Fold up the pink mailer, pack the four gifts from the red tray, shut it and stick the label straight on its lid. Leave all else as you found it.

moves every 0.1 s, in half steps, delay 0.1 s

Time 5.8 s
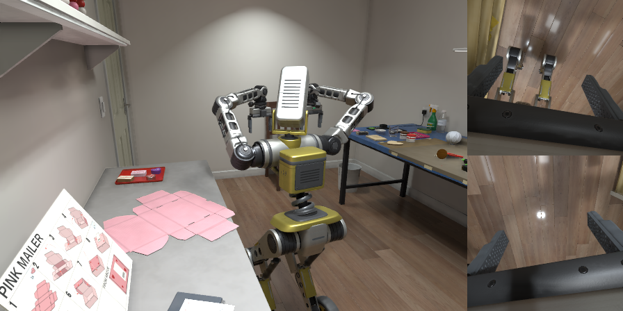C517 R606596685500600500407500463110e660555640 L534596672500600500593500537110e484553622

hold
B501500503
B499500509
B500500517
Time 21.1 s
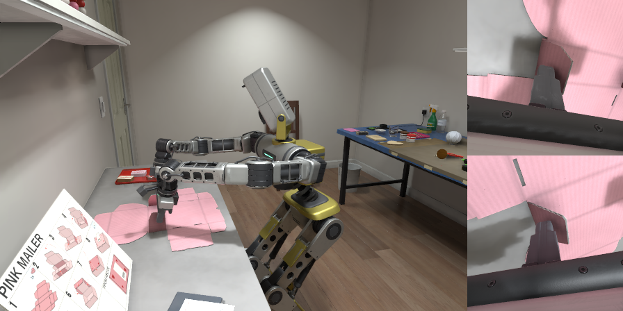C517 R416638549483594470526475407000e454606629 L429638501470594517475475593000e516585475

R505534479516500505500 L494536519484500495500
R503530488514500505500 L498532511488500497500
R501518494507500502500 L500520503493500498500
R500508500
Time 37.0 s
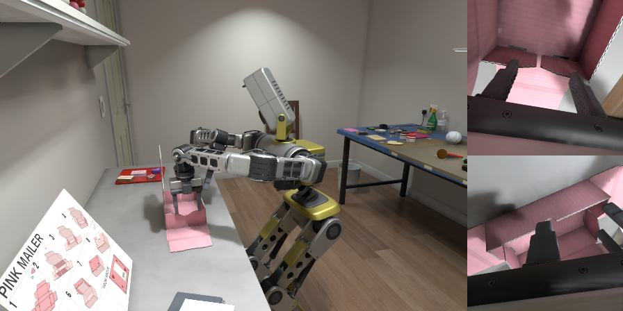C517 R468625544473591468524474406000e454592623 L455632505501600500597499525071e519580473

R477500607522496486500
R464502599519496486500
R447504594517498485500
R430506587515498487500
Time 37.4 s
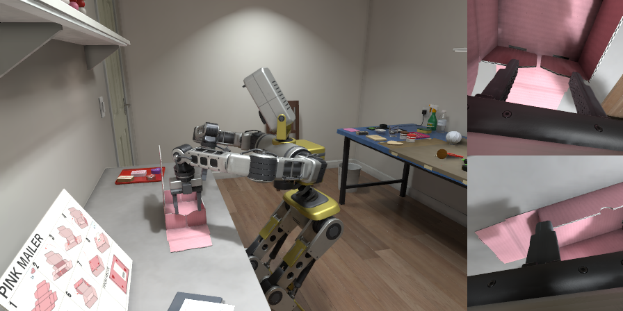C517 R462624567483597481525485404000e455592642 L455632505501600500597499525071e519580473

R421506581515498487500 L495522494
R415508573515498487500 L496522491
R410512566515500487500 L496522488
R404516558516500488500e506488511 L497522485
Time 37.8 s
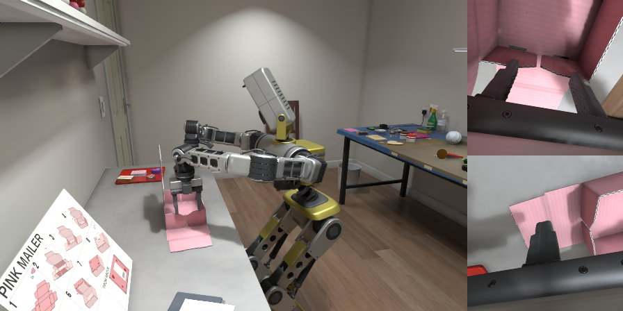C517 R445625584494599491525493404000e459595655 L455632505501600501597499525071e519580473

R402522552516500491500e500484497
R426536547511500494500e502500506 L496522488e502504496
R458554541 Le502500496
R481566524497500500500 L496522491
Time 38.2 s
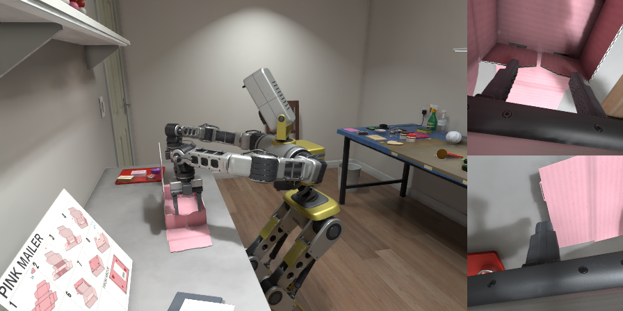C517 R428631596501600499525499403000e460594657 L456632504501600501597499525071e520580472

R494566502492500499500
R501550482483500497500
R506526468474500495500
R508496464468500491500 L493522498
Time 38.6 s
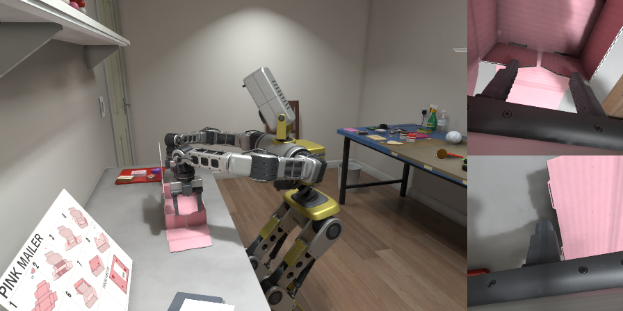C517 R427643596502600493525492404000e462600661 L456632504501600501597499525071e520579472

R508474464464500489500 L491522502
R506460461459502495500 L492522506
R505456459457504499500 L491522504
R502456456456508508500 L491522502
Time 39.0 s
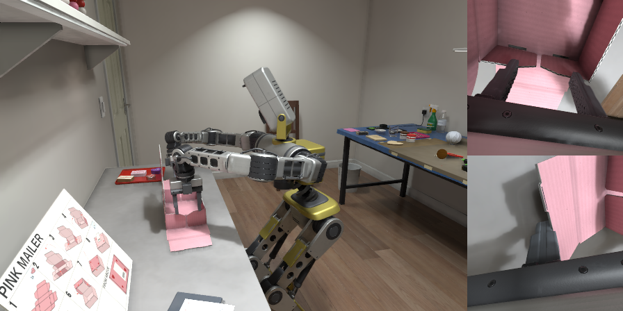C517 R429637589506593463523463410000e465602666 L455632505501600501597499525071e519579473

R500458453456514515514 L491522502
R498468454457520519500
R498478457461524521528
R498490460465528523500
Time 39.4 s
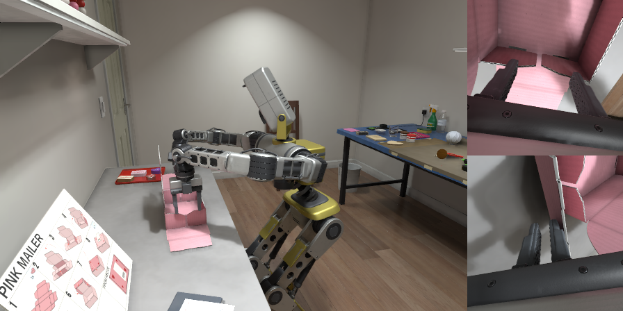C517 R430629580490576436520439423029e470604673 L455632506501600500597499525072e519579474

R500498460471528524519 L493524498
R504504462477524519500
R506504461482520516500 L495522496
R509500448489514508500
